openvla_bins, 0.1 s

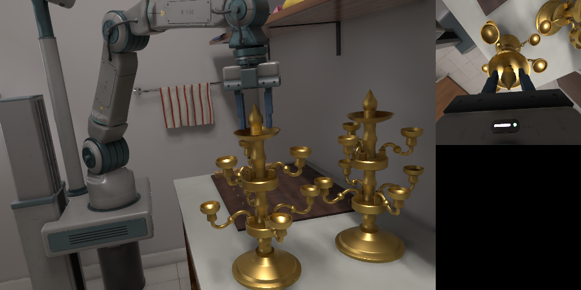R 80 -46 727, 10 97 23, 96 -3 -27, 44. Base. Camera 479, -10 -97 -23

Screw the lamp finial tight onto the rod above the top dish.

128 128 128 128 128 128 10 128 128 128
